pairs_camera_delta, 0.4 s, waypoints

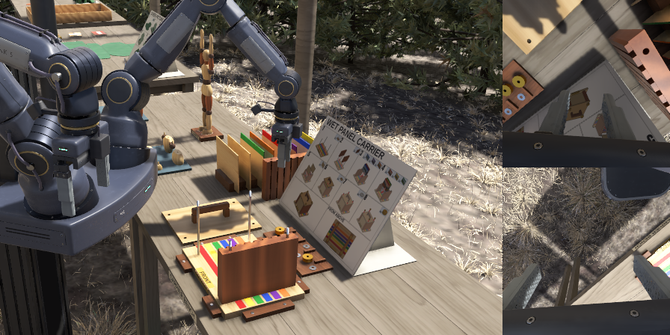R -292 46 1074, -2 91 41, 27 -39 88, 110. L 94 -21 1731, -3 91 40, 34 -37 86, 38. Base. Camera 1629, 2 -91 -41

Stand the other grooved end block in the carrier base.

R: position x=+0 y=+1 z=-1 rotation rx=+0.0 ry=+0.0 rz=+0.0 | L: position x=+29 y=-47 z=+82 rotation rx=+1.2 ry=-35.1 rz=-15.7 | base forward=+0 left=+0 turn_left=+0.0
